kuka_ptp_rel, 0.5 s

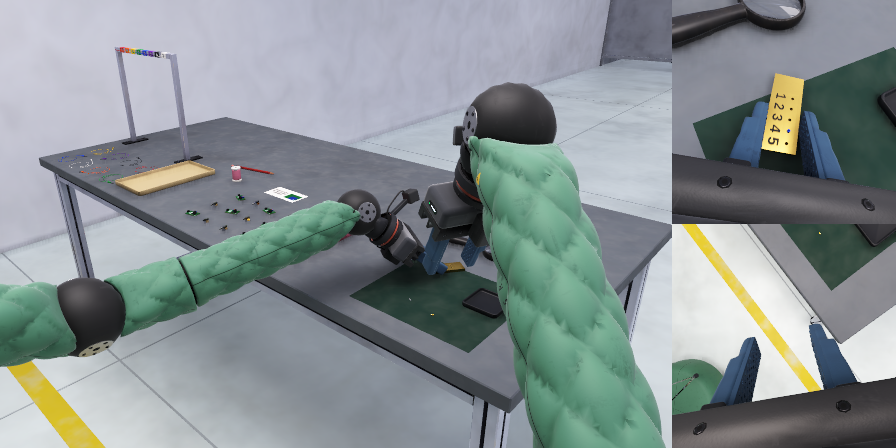R joints 68 16 -46 86 -111 99 -16, 891 46 222, 13 40 -91, 95 -31 0, 46. L joints 58 23 -34 51 61 -50 154, 1167 303 16, 69 -38 -61, -49 -87 0, 30. Torso joints 590. Camera 396 -354 550, 56 72 -41, 78 -62 -2

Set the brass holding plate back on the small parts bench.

L: PTP_REL {A1 -0.01, A2 0.01, A3 0.09, A4 -0.06, A5 0.13, A6 -0.03, A7 -0.19}
L: GRIP(45.6)
